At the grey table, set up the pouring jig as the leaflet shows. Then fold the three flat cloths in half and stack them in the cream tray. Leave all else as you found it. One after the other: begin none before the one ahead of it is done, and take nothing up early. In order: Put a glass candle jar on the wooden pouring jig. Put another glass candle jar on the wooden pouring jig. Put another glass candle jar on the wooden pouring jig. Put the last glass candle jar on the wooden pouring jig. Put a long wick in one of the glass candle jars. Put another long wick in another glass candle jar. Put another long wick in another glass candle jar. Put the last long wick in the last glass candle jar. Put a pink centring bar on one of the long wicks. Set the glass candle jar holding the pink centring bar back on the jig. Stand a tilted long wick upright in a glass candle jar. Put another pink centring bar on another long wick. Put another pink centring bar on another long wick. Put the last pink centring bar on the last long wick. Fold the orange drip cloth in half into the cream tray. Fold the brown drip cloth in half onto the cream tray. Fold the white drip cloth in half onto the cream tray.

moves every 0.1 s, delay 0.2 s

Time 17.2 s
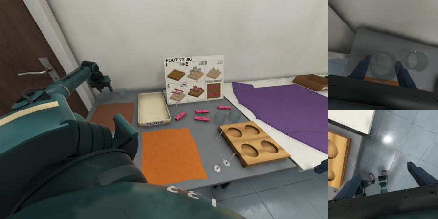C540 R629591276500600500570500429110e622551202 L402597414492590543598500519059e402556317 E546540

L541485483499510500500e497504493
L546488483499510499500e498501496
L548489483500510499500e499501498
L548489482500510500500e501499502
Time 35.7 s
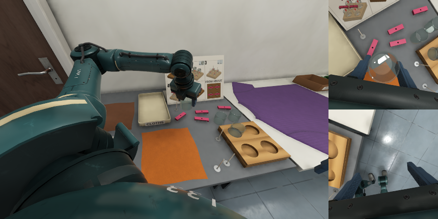C540 R629591276500600500570500429110e622551202 L532577353526590535580500440059e447526348 E546540

L542500471499510499500e544491502
L543500471499510500500
L542500472500511500500
L541500473500511500500
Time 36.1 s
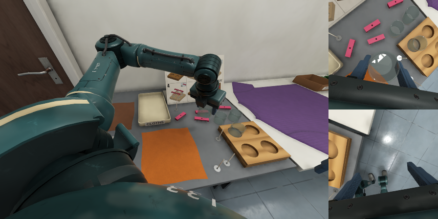C540 R629591276500600500570500429110e622551202 L551577340531590530570500428059e467523350 E546540

L539500474500511499500
L538502474500510499500e538498491
L537505476500507499500e538499489
L538510477500505500500e541503486
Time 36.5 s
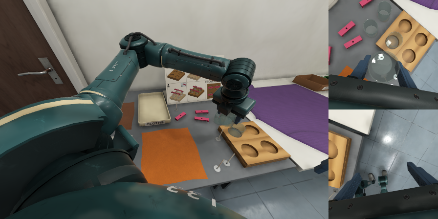C540 R629591276500600500570500429110e622551202 L569578329535590525557500418059e485522347 E546540

L539517477500503500500e542508484
L537524479500503499500e538512484
L531530483500503499500
L519533489
